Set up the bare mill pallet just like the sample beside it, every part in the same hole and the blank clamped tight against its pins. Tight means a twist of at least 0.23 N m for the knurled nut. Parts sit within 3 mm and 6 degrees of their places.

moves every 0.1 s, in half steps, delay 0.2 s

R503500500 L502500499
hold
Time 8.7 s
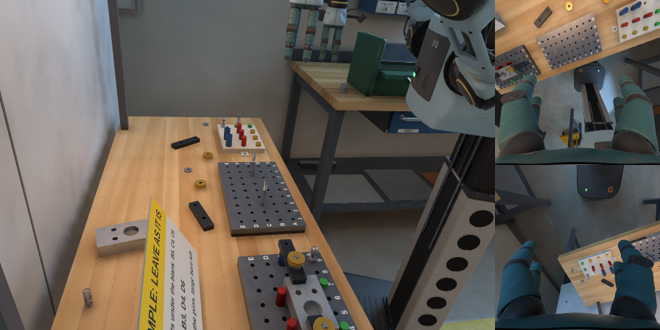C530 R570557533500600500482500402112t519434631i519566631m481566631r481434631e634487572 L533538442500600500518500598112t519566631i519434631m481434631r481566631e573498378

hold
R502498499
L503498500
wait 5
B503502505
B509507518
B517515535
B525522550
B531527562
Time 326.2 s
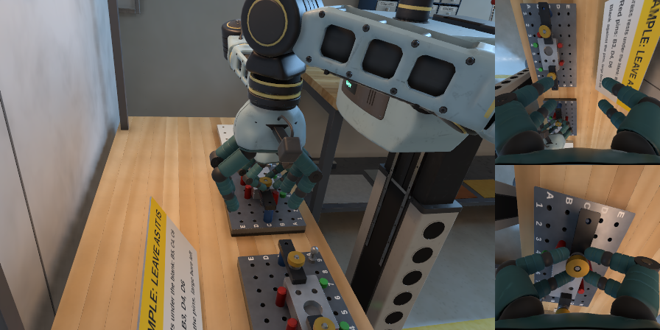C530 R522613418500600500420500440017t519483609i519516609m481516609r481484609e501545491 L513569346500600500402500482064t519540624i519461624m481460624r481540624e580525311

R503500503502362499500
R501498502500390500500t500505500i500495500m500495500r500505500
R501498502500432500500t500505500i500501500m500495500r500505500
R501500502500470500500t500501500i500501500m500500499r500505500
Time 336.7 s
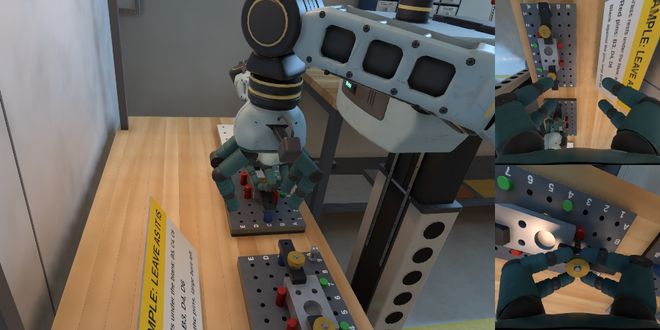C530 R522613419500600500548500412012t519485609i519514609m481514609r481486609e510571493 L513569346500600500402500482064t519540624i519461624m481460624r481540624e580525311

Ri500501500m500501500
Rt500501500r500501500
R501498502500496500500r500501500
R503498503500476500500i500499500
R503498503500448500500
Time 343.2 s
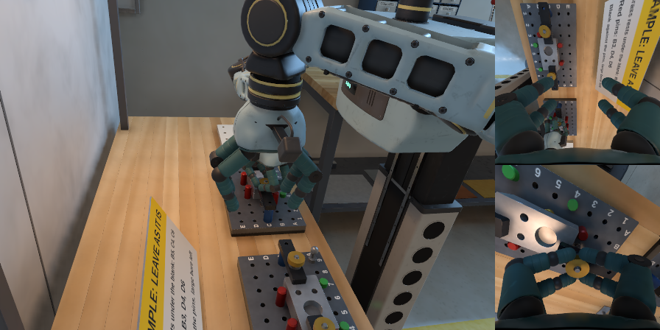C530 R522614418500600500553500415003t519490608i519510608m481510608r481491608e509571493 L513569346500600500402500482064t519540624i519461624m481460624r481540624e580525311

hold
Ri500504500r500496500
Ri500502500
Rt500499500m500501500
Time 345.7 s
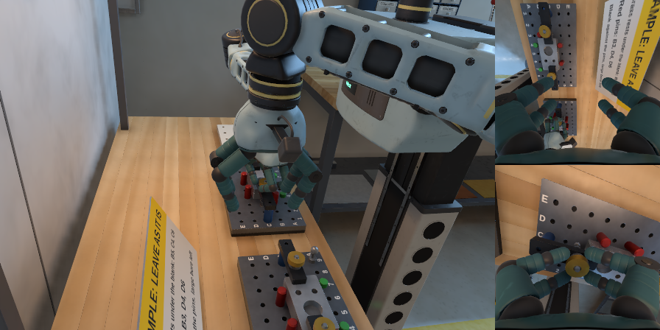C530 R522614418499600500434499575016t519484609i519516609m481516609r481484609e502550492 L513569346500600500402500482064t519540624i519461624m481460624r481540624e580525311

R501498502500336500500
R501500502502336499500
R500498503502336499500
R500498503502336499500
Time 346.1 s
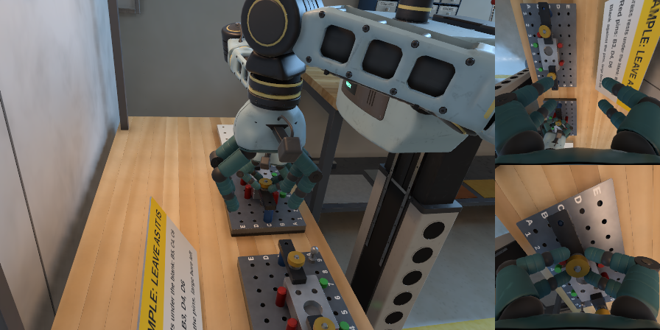C530 R522614418499600500400499496016t519484609i519516609m481516609r481484609e501546491 L513569346500600500402500482064t519540624i519461624m481460624r481540624e580525311

R503498503500334500500
R503500503500338500500t500505500i500495500m500495501r500505500
R503500503500360500500
R501500502500388500500t500505500i500495500m500495500r500505500
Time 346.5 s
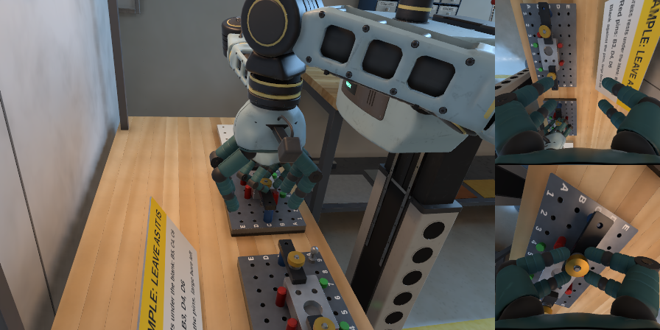C530 R522614419500600500440500420016t519484609i519516609m481516609r481484609e501543490 L513569346500600500402500482064t519540624i519461624m481460624r481540624e580525311

R501500502500430500500t500505500i500495500m500495500r500505500
R501498502500470500500i500499500m500499500r500505500
R501498502500514500500t500501499i500497498m500498498r500502498
R501498502500552500500t500503496i500494494m500494495r500506494
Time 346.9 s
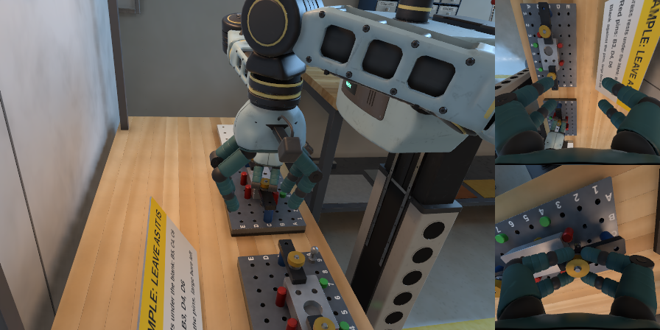C530 R522614418500600500490500400006t519490609i519512610m481511609r481489610e501542490 L513569346500600500402500482064t519540624i519461624m481460624r481540624e580525311

R501500502500594500500t500505494i500489491m500490492r500509491
R501498502500626500500t500506495m500490492r500510492
R503496503500648500500t500506496i500491494m500491494
R503496503500658500500i500491494
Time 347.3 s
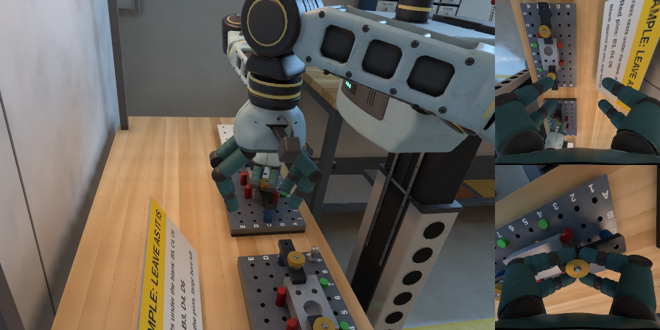C530 R522614418500600500473500404002t519491608i519509608m481509608r481491608e501543490 L513569346500600500402500482064t519540624i519461624m481460624r481540624e580525311

R503496503498662501500
R501496502498664501500m500491494r500509494
R503496503498664501500t500506497
R503496503498664501500
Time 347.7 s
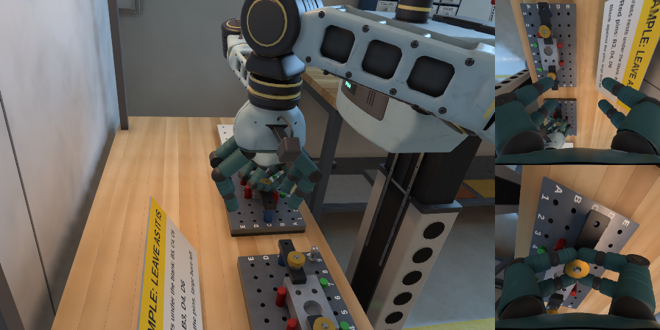C530 R522614418500600500407500463000t519492607i519507607m481508607r481492607e501546491 L513569346500600500402500482064t519540624i519461624m481460624r481540624e580525311

R503496503500664500500
R501498502500666500500
R501498502500666500500
R501498502498666501500
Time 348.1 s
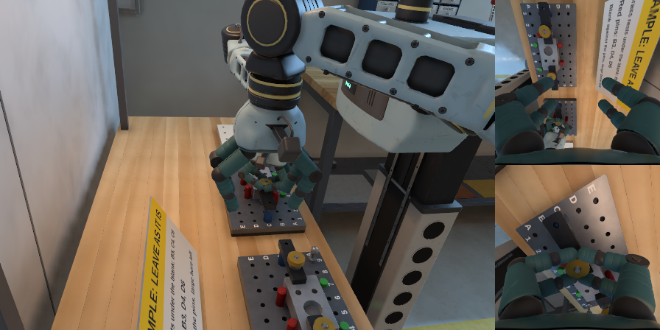C530 R522614418500600500412500548000t519493608i519507608m481507608r481493608e502550492 L513569346500600500402500482064t519540624i519461624m481460624r481540624e580525311

R501498502498664501500
R501496502500664500500
R501498502500664500500
R503498503500664500500
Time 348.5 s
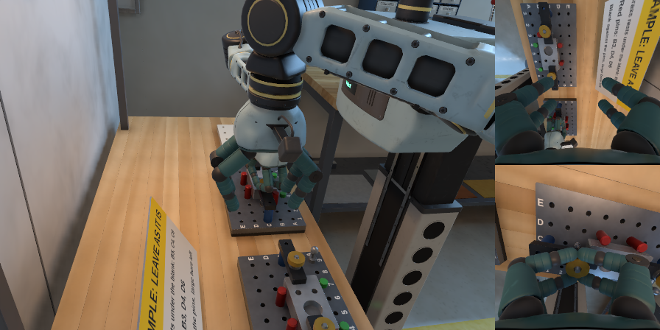C530 R522614418500600500471500596000t519493608i519507608m481507608r481493608e502553492 L513568346500600500402500482064t519540624i519461624m481460624r481540624e580525311

R503498503500664500500i500490493m500490493r500509493
R503498503500664500500
R501498502500666500500
R501498502500666500500
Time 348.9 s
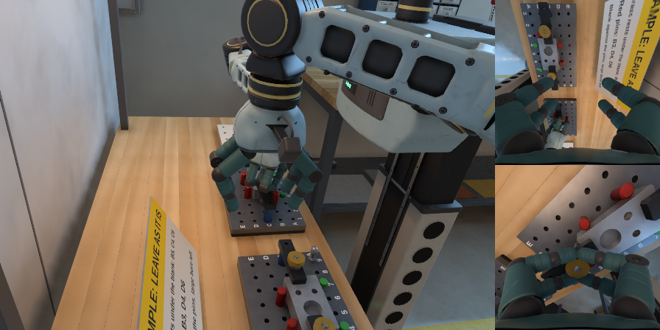C530 R522614418500600500555500583000t519493608i519507608m481507608r481493608e504557493 L513569346500600500402500482064t519540624i519461624m481460624r481540624e580525311

R501498502500666500500
R501496502500662500500t500507496r500508494
R501496502500642500500
R501496502500614500500
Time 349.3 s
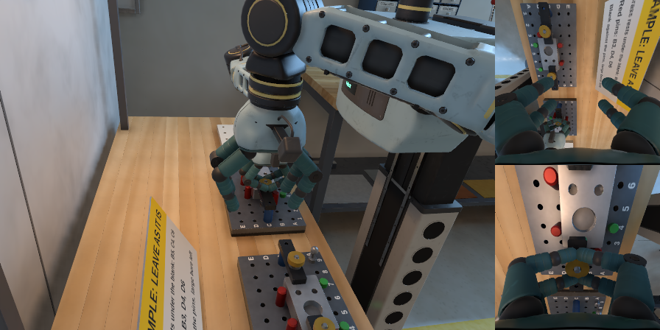C530 R522614418500600500599500510000t519493608i519505607m481506608r481495607e505563493 L513569346500600500402500482064t519540624i519461624m481460624r481540624e580525311

R501496502500574500500
hold
hold
hold
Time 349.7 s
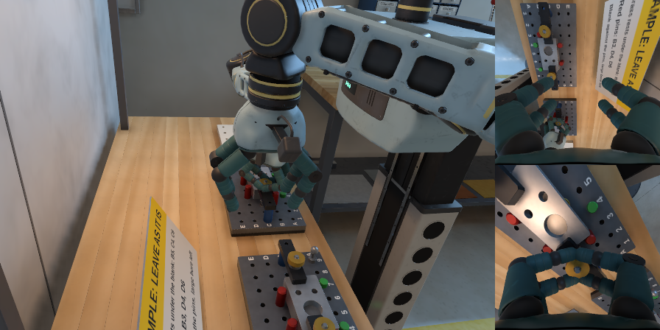C530 R522614418500600500583500445000t519493609i519504607m481507608r481496607e507567493 L513569346500600500402500482064t519540624i519461624m481460624r481540624e580525311

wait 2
R501498502
Rt500507495i500493494m500489493
R501500502t500503497i500497497m500494496r500502497
Rt500496499i500506500m500502499r500494500
Rt500491501i500512502m500509501r500488502
Rt500491501i500513502m500509501r500487502
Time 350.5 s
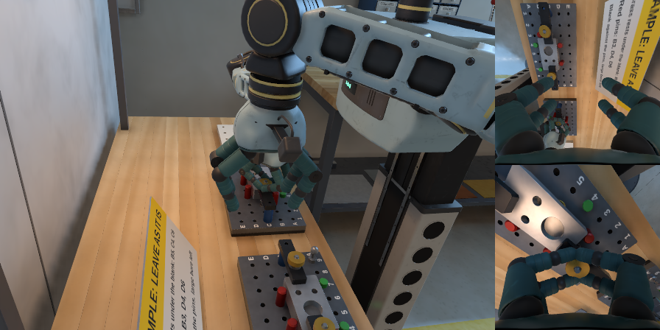C530 R522614418500600500582500442000t519491608i519505607m481508608r481495607e507567493 L513568346500600500402500482064t519540624i519461624m481460624r481540624e580525311

Rt500492501i500512502m500509501r500488502
Rt500497500i500508501m500504500r500492501
Ri500502500m500501500r500498500
R503500503t500501500i500499500r500501500
